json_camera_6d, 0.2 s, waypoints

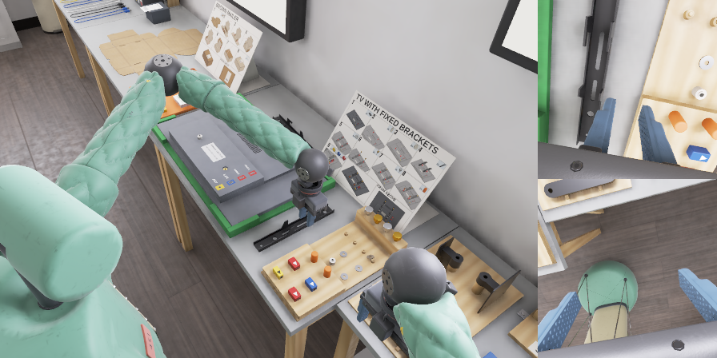R 211 294 747, 0 72 69, 54 58 -61, 110. L 110 114 1209, 0 72 70, 54 59 -60, 27. Camera 1019, 0 -72 -69
{"right": {"position": [0.211, 0.294, 0.747], "rotation": [0.842, -0.372, 0.390, 0.539, 0.584, -0.607], "gripper": 0.110}, "left": {"position": [0.110, 0.114, 1.209], "rotation": [0.842, -0.374, 0.390, 0.540, 0.587, -0.603], "gripper": 0.027}}

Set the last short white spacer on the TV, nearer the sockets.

{"right": {"position": [0.211, 0.294, 0.747], "rotation": [0.842, -0.373, 0.390, 0.540, 0.583, -0.607], "gripper": 0.110}, "left": {"position": [0.145, 0.144, 1.181], "rotation": [0.842, -0.375, 0.389, 0.540, 0.584, -0.606], "gripper": 0.027}}
